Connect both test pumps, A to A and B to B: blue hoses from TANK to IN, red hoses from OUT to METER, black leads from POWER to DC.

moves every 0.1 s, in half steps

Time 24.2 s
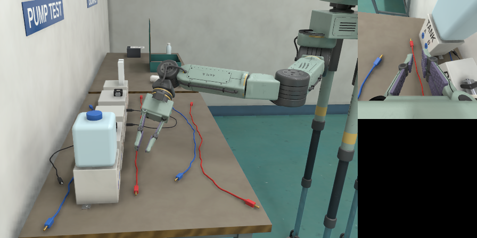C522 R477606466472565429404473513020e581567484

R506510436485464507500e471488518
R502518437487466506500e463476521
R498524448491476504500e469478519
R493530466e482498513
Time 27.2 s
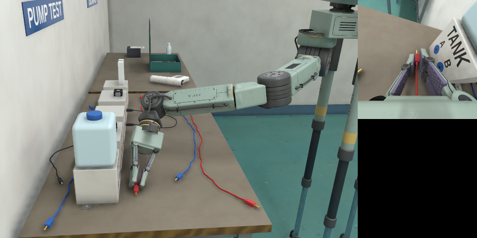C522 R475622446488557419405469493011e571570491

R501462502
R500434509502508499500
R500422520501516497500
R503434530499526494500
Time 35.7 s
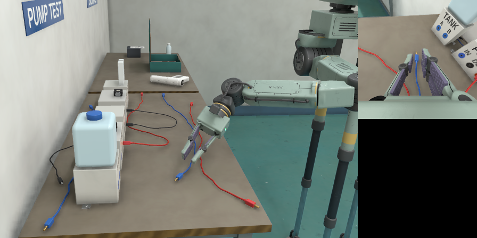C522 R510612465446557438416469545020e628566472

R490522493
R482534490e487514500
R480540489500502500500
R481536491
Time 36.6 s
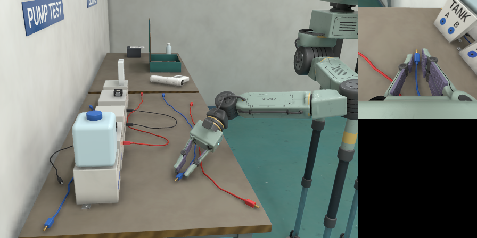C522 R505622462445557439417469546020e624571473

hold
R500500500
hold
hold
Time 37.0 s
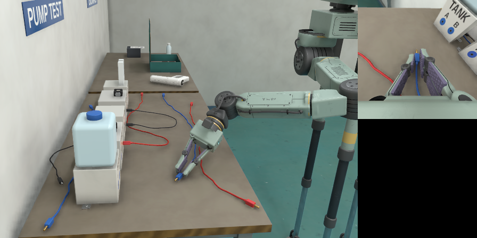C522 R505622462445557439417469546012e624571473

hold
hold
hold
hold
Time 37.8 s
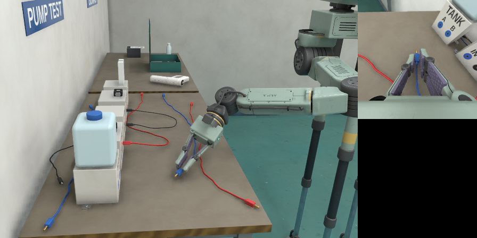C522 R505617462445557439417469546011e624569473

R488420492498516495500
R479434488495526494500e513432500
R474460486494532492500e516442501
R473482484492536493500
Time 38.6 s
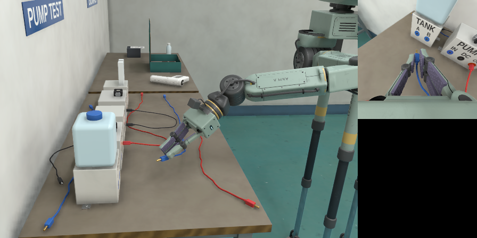C522 R495605457428559463444484581011e627553473

R474500486490536493500e485454507
R473500484489536494500e477448508
R472500486489536496500
R474502486489534496500
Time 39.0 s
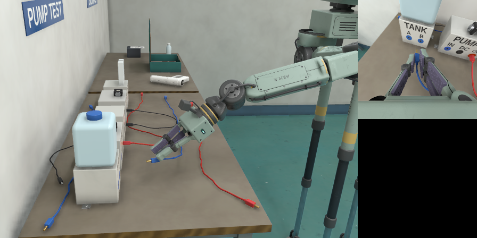C522 R489606454423559477466492594011e623543475

R474502486490532498500e464462512
R467510484488530499500e469514499
R458526484490530498500
R456538489493524499500
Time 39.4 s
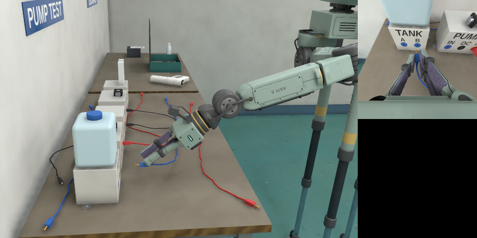C522 R481609450420559490487499599011e617546475

R464540492
R479526498
hold
R500502500
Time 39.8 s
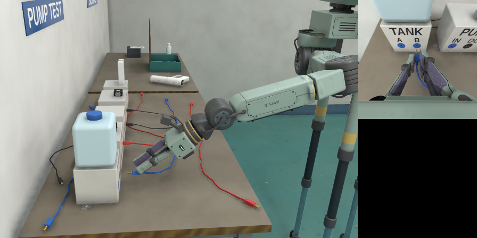C522 R478613450420559492489500599011e612555474

hold
hold
R494502501
R486506498500502500500
R479508497499504498500
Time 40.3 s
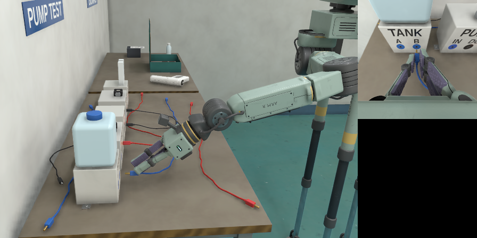C522 R476614450420559492491500600011e611556474

R479508497
R479504498
R479502498
R479500497501500502500
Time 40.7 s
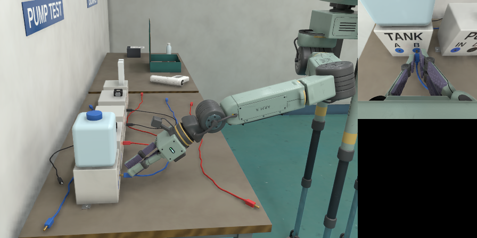C522 R472615449420560493491500600011e607559474

R476500500500500504500
R472498502
R469498503499502507500
R468498502
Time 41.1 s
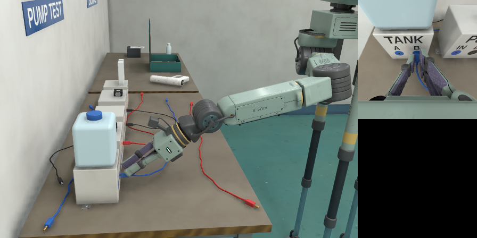C522 R470615449420559493492500600011e605560475

hold
R486500502499500503500
R500500500500498500500
R506500499
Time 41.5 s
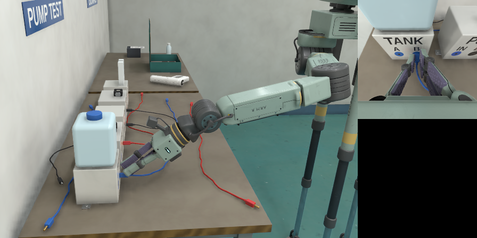C522 R469615449420560493491500600011e604560475

R506502499500500500500
hold
hold
R500500500500500500500
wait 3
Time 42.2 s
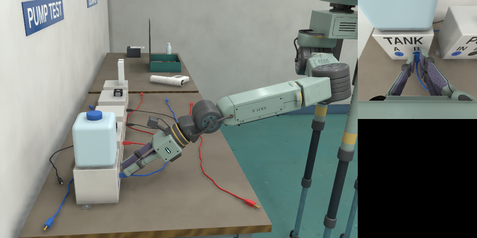C522 R469615449420559493491500600011e605560475

R502500499500500500510
R502500499500500500509
hold
hold
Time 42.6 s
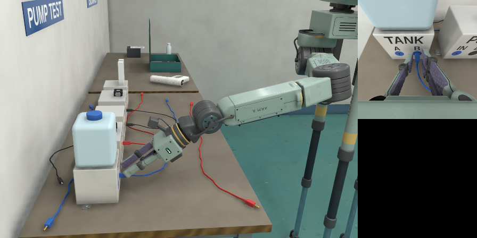C522 R470615449420559493491500600020e605560475

R502498499
R513490500499500498500
R530478504501498497500
R545460517500492496500
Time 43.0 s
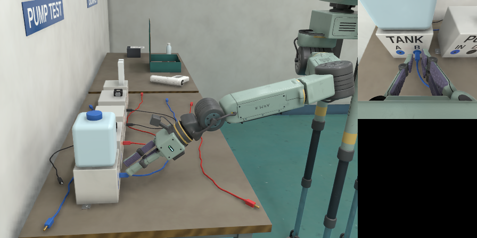C522 R473613449420560493491500600020e607557474

R554448531500482491500
R549452544503474488500e514364526
R537466551504470485500e504404527
R524480553506466484500e497454517
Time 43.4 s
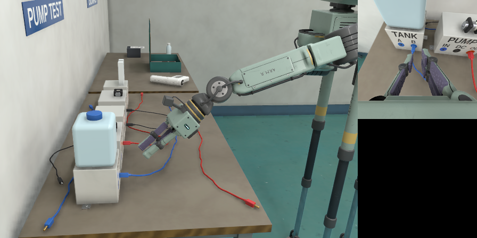C522 R482604457427566481475500597020e612534478

R519480551506464484500e490476511
R516478550506464484500e484486507
R515478552507466486500e477492506
R514480555509466485500e472498506
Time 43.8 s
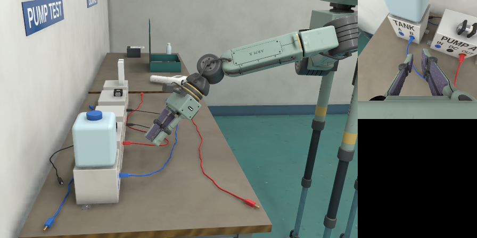C522 R486600467441574467452500588020e609530480

R518482553509464485500e468504506
R519482555509464487500e463508506
R516482554512466488500e463510506
R516480554512466488500e459510508
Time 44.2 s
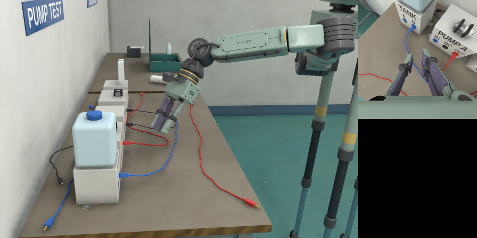C522 R490596479457581460431499573020e603531481

R518482553512464488500e457516507
R517482556512464488500e455520507
R517482556515466489500e455512512
R516482554516466491500
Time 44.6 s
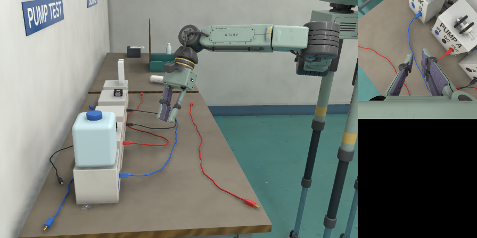C522 R494592490474587459416500554020e594534483

R516480554514464492500
R517480556514464492500
R517480556515466493500
R519480555515466495500
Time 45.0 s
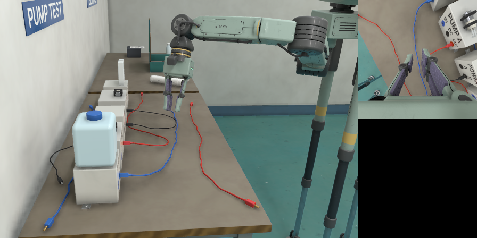C522 R497587501488592463405500531020e587531487

R517480552516466497500
R514482551516466497500
R513484547514470498500
R511488539512476497500
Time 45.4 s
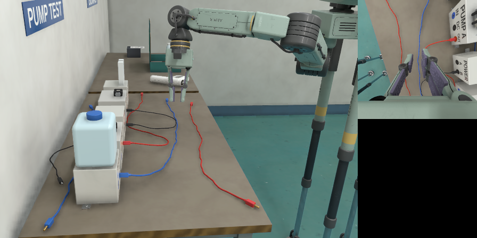C522 R500584511498596472400500507020e583530490

R510490531508482498500
R506494519506488499500
hold
R500500500
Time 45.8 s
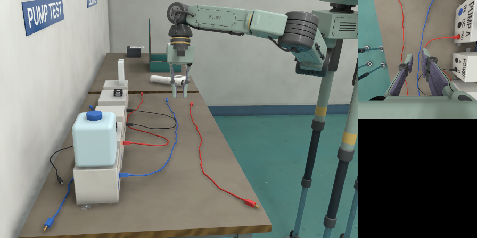C522 R502582516501597476400500498020e582529491

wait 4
R498500501
hold
hold
hold
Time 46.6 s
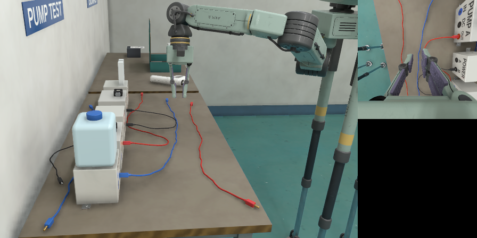C522 R502582516501597476400500498020e582529491

B502501499
B507505499
B516513500
B526521500
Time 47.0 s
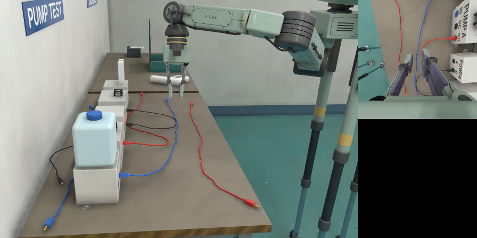C522 R498582513500597476400500499020e579529489

B535527499
B542533499
B548537499
B551540499
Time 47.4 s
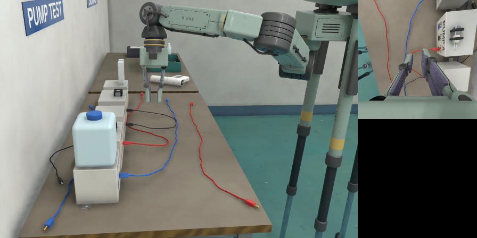C522 R479582500500597476400500499020e562529477

B553541499
B552541499
B552541499
B548538499
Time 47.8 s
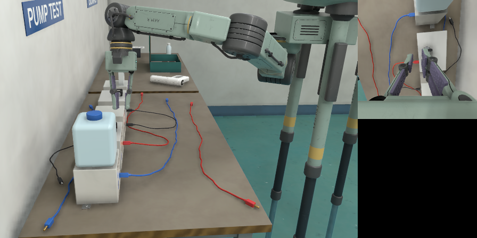C522 R457582484501597476400500499020e540529461

B541532499
B535527499
B526520499
B516513499
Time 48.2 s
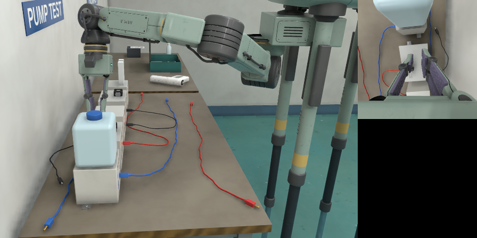C522 R443583475501597476400501499020e524529450

hold
hold
hold
hold
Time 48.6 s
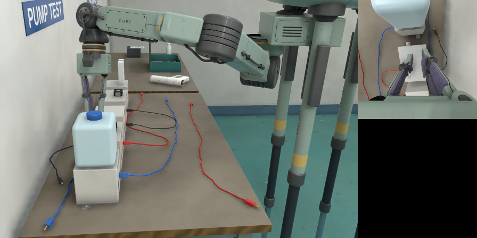C522 R442582475500597476400500499020e523529449

hold
hold
hold
R490504492501494502500
R477510480502486505500
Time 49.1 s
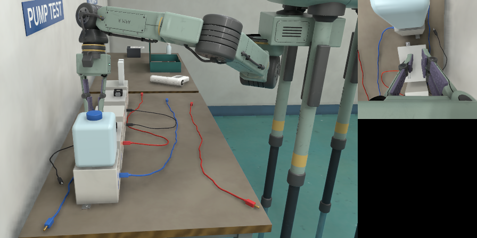C522 R442582474500597476400500498020e522529449

R459518464504476509500
R446524454505470511500
R438528447504466514500
R436532446502464514500
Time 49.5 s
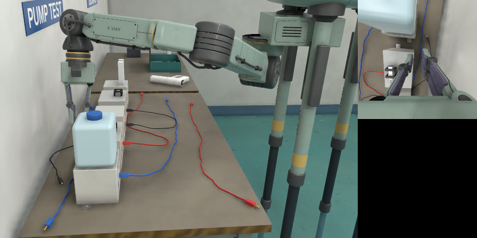C522 R431587465498598479403493478020e518533449

R435544444500464515500
R439558449500468515500
R460582465501478511500
R484594485
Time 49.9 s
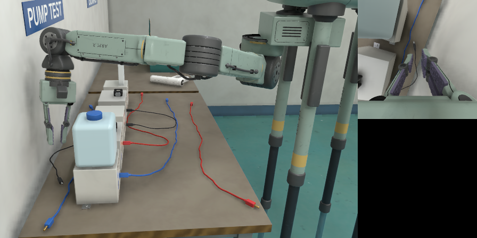C522 R420598455494598480411486457020e512541451

R497584497499498503500
R500558500
R500528500
hold
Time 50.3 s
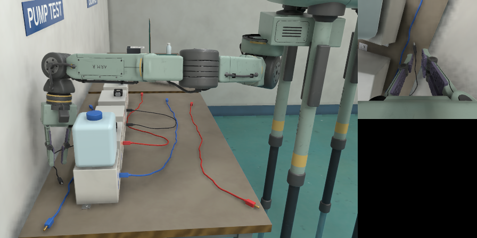C522 R420612455493598479411485457020e512547449

hold
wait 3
R503500501
hold
hold
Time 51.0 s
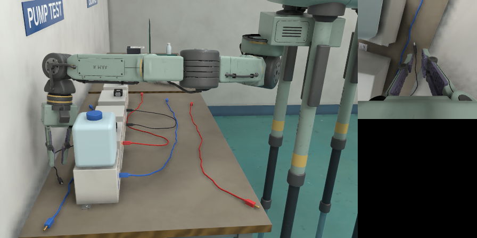C522 R420612455493598479411485457020e512547449

hold
R502510499
R504524498
R504540498500502500500
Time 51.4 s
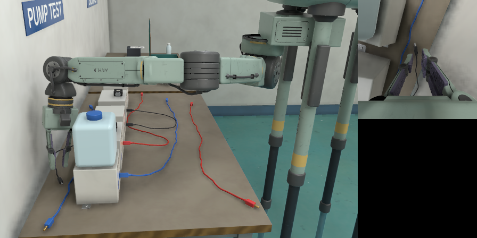C522 R420615455493598479411485457020e513548449

R502546499
R502542499
R502532499
R500518500
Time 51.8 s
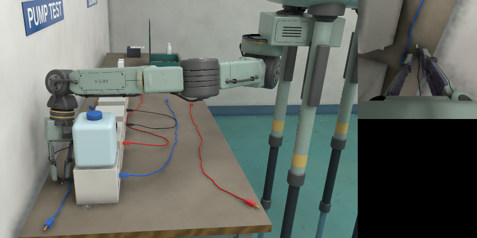C522 R421623455493598479411485457020e512552448

hold
hold
R500498500500500500480
hold
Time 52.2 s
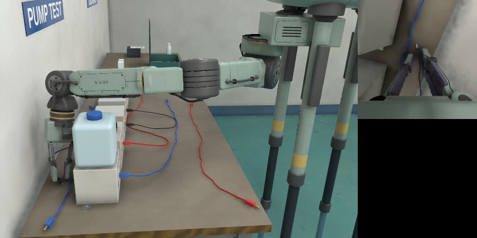C522 R420623455493598479411485457017e512553448

hold
hold
hold
hold
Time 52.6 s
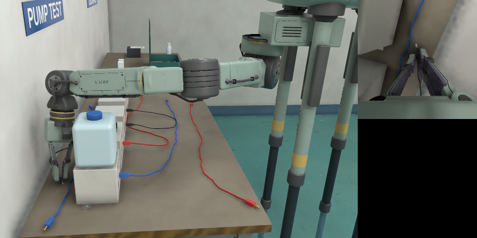C522 R420623455493598479411485457010e512552448

hold
hold
hold
hold
R500482500
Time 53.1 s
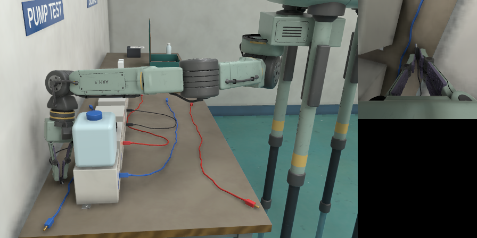C522 R420623455493598479411485457009e512552448

R500458500
R500426500
R500402500
R501388506500502500500
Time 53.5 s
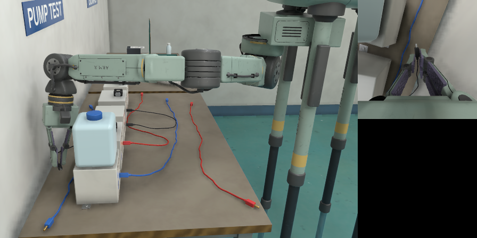C522 R420609455493598479411484457009e513546449

R500394520500508500500
R499422551501522497500
R500456581500532496500
R500484597500538496500
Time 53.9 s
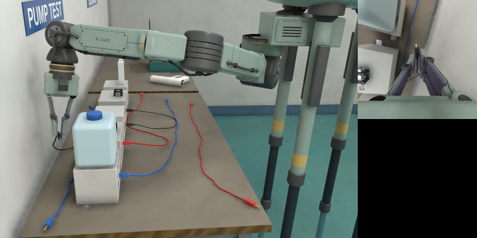C522 R421592464491598480406485470009e513537452

R500496601501542497500
R498500597501542497500e480506514
R499502599500540496500
R501502598500540496500
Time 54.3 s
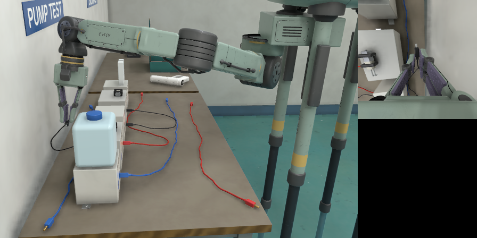C522 R421592484488598483401488498009e509537455

R506500596500542496500
R518498582501540497500
R532500569501540497500
R550500552501540497500
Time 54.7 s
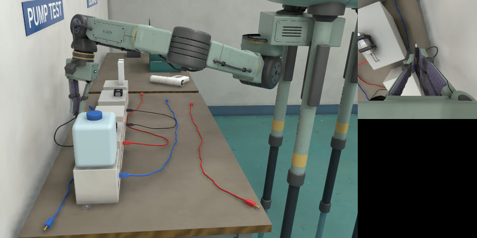C522 R423592501486598486403490524009e506537458

R566500538500540496500
R581500523500540496500
R591500511498540496500
R597500506498540496500
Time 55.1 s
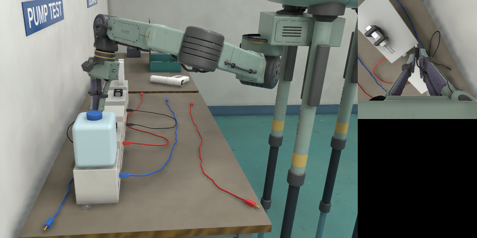C522 R440592508484598490416492554009e515536451

R598500508498540495500e554510460
R598504508498540495500e553514463
R588510506498540495500
R574526504498540496500
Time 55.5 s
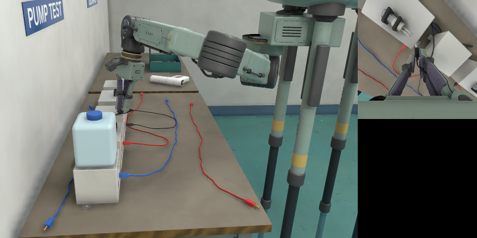C522 R457592509483598492432494573009e526538443

R556542498498542496500
R544548480497542497500
R538542458497540497500
R542528437497540497500
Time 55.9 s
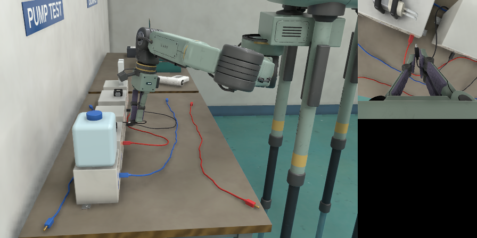C522 R470601506483598495460497592009e535545437

R546520426497540499500
R544530423497538499500
R535546431497532499500
R517552455497522499500
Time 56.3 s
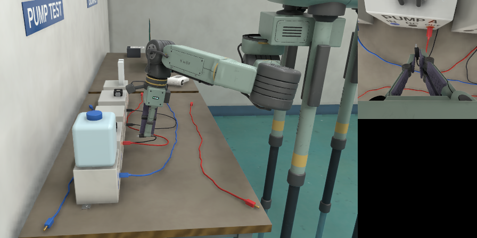C522 R478608491483599499485499599009e555553431

R502546479497510499500
R496528495
hold
hold
